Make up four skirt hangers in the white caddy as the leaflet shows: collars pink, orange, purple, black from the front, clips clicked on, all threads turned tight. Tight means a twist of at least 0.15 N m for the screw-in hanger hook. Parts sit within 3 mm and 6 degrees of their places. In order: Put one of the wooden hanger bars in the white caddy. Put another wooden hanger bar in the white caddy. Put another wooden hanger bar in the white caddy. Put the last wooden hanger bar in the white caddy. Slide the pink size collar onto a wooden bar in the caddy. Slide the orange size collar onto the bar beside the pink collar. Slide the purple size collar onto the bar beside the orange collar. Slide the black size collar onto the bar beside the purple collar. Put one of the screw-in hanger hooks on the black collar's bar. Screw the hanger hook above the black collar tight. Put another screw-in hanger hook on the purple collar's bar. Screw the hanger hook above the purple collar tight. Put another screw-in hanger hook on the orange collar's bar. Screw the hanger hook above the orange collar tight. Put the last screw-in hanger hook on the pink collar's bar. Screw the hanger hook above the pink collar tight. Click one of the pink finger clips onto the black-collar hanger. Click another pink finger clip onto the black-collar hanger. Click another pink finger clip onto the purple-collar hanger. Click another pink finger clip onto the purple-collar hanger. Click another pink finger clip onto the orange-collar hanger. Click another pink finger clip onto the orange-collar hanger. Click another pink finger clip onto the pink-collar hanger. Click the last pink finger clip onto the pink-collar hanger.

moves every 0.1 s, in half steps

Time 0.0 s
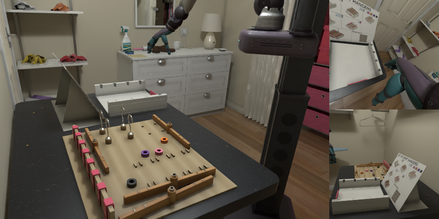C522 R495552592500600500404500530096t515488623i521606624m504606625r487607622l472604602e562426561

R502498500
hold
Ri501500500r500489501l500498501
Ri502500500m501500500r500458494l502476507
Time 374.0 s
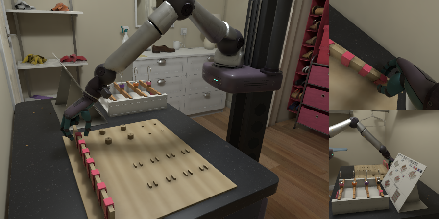C522 R426604442500600500412500453035t515522624i524571625m506571626r490541566l479539559e513493474

hold
Ri500495500m500494500
Rt500505500i500495500m500494500
Rt500505500m500494500
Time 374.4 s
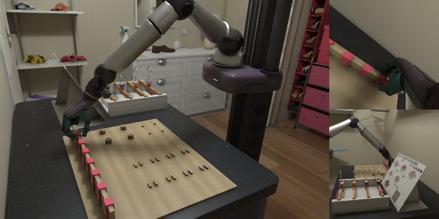C522 R426604441500600500412500453022t515528625i524566625m506564626r490541566l479539559e513493474

Ri500495500m500494499
Ri500495500m500499499
Rt500500499i500495500
R502500504t501505498i499499499m500496498
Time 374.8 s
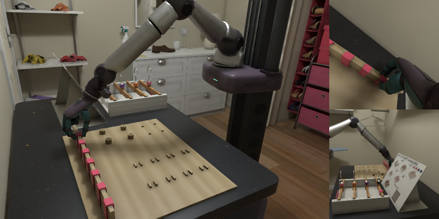C522 R426604441500600500412500453017t515530625i524562626m506563626r490541566l479539559e513493474

Rt501512497i499496499m500492498r500500498l500500498
Rt502518495i498493498m500490497r500500497
Rt502518494i499492497m499490496l501500497
Rt501517495r500500497
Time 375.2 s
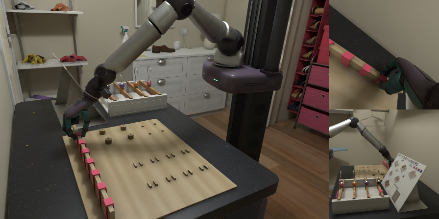C522 R426604442500600500412500453015t515532624i523562626m506561626r490541563l479539557e513493474

Ri499492497r500500497l501501497
Rm500490496
Rr500500497l500500498
Rl500500498
hold
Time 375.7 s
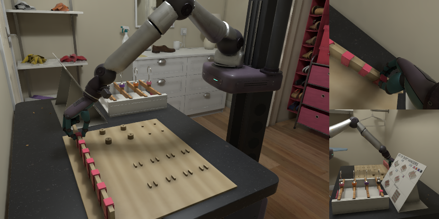C522 R426604442500600500412500453014t515532624i524562625m506561626r490540559l479540553e513493474

Rr500501498l500501498
R502490502
R502476502
R502452502r500501499l500501499
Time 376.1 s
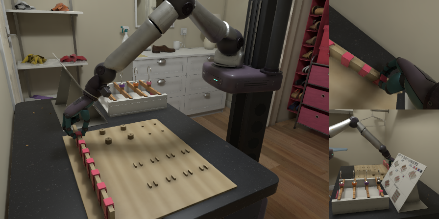C522 R426602442500600500412500453015t515532624i524562625m506561626r490541557l478541552e514493474

R502426502
R502398508
R503370516r499501499
R506358540e553426513
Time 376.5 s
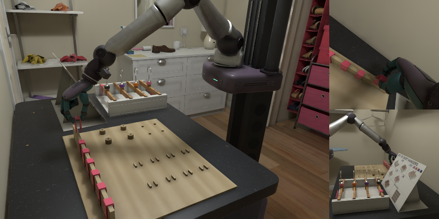C522 R427585443500600500412500453014t515532624i524562625m506561626r490542556l478542551e520484473

R510362572
R516386605
R519418637
R522452655502500500500
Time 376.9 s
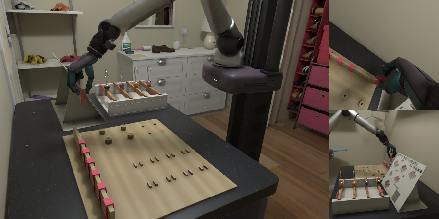C522 R429566460500600500412499453014t515532624i524562625m506561626r489543556l478542551e526470482

R525476663e501444590
R525494665e497456588
R525506667500502500500e491466589
R525514667e485476589
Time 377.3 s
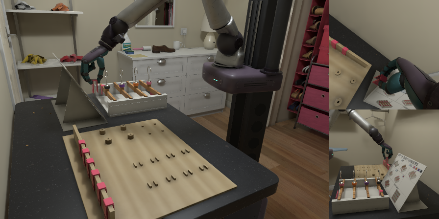C522 R432566488499600500412499453014t515532624i524562625m506561626r489543556l478542551e526461498

R525522667
R525528665502500500500
R525534665
R524542653
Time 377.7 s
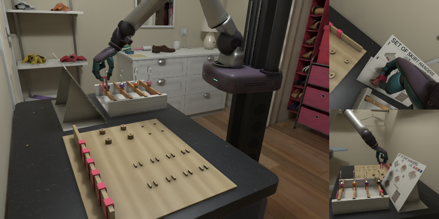C522 R436571516499600501412500453014t515532624i524562625m506561626r489543556l478542551e523459513

R521554637e461522566
R518562607
R512566567
R508552534500502500500
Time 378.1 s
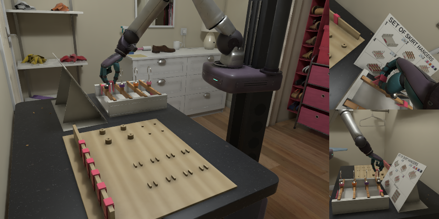C522 R438581533499600501412500453014t515532624i524562625m506561626r489543556l478542551e516463523

R503530512
R502512504
hold
hold
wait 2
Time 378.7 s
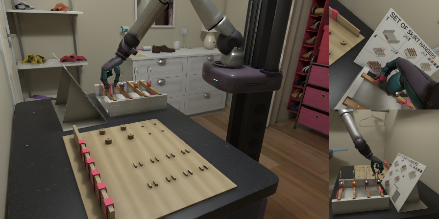C522 R439584534499600501411500454014t515532624i524562625m506561626r489543556l478542551e514465525

hold
R502498498
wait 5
R502504498
R502508498502500500500
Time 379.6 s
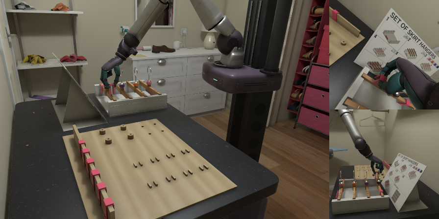C522 R439584533499600501411500454014t515532624i524562625m506561626r489543556l478542551e514465525

R502514498
R502516500
R502522502
R502528502
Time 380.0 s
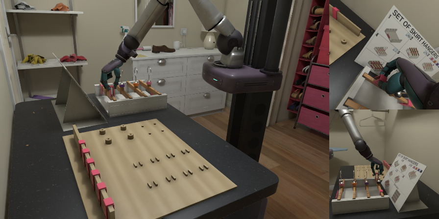C522 R439587533500600502411501454014t515532624i524562625m506561626r489543556l478542551e512466525

R502538500
R502544500
R502544502
R500538504500500502500
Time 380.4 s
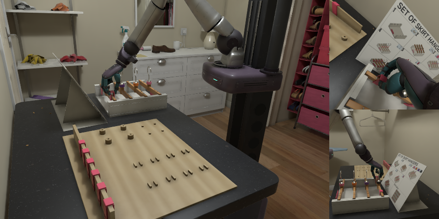C522 R439594533500600502411501454014t515532624i524562625m506561626r489543556l478542551e509470527

R500528502
R502518502
R502510498
R504506496
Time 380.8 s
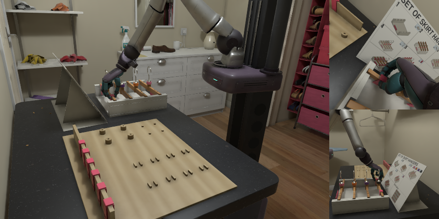C522 R439598533499600502411500454014t515532624i524562625m506561626r489543556l478542551e507473528

R504506498
R502510500
R502516500
R502520500
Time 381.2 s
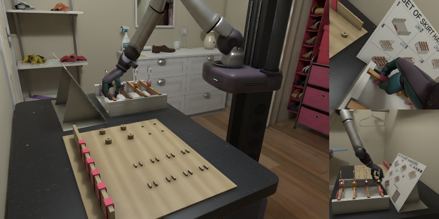C522 R439598533498600502411500454014t515532624i524561625m506561625r489543556l478542551e506473529

R502522500
Re490514495
R504510500
R504498500
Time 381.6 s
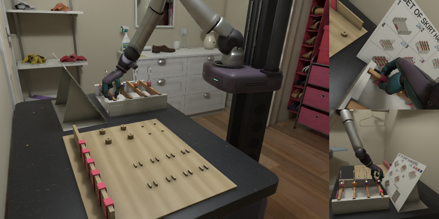C522 R438599533498600502411499454014t515531624i523560625m506560625r489543556l478542551e506474528

R504492500
R504488500
R504488500
R502488502
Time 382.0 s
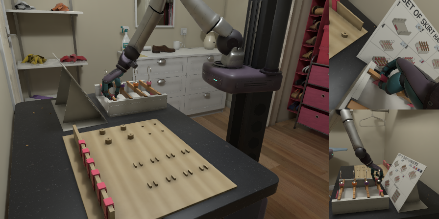C522 R439598533499600502411500454015t515531624i524561625m506561625r489543556l478542551e507473528

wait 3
R502498500
hold
hold
R502504500t501509498i499496499m500495498
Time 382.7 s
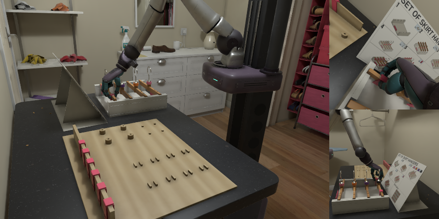C522 R439597533499600502411500454015t515531624i524561625m506561625r489543556l478542551e507473527

R502502500t501500500i500499500m500499500
R502480500t500498500i500502500m500502500
R506452494t500496500i500504500m500504500
R518432467t500492500i500510500m500511500r500499502l500499501
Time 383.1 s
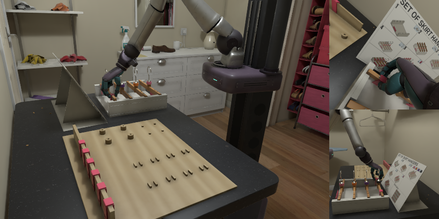C522 R439595533499600502411500454020t515528625i523563625m507563626r489543556l478542551e508471527

R532432432500498500500t500493499r501497503l500499503
R542446392500492500500i500505500m500506499r500498506
R545464361500486498500t500499499m500501499r500499504l501498506
R540480344498476498500r500500503l501500503
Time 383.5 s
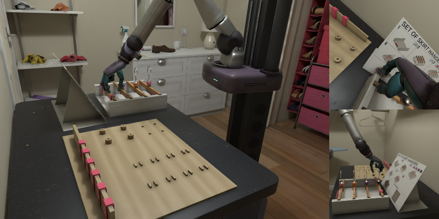C522 R444585518499600502413500451034t515522624i524571625m507571625r490540561l478540555e517462521

R531492336498468498500r500500502l500501503e519492445
R521498335498466500500r500500502l500500502e507504442
R511504333498470500500r500500502l501499503
R503506334498486500500r500500502l501499502
